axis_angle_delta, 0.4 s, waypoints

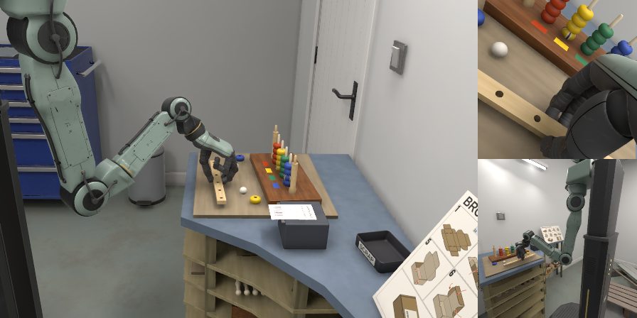R 480 235 860, 0 0 -100, 100 3 0, 20, tips 20 36 148, 31 75 150, 8 75 150, -13 52 67. Base. Camera 391 -1043 1474, 11 91 -39, 99 -10 4

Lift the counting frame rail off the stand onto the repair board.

position: 0.0 0.0 -0.8; rotation: 0.59 0.80 0.14 0.1; gripper: 0.5; thumb: 0.2 1.9 -0.6; index: -0.1 -1.0 -0.3; middle: 0.0 -1.0 -0.4; ring: 0.0 0.0 0.0
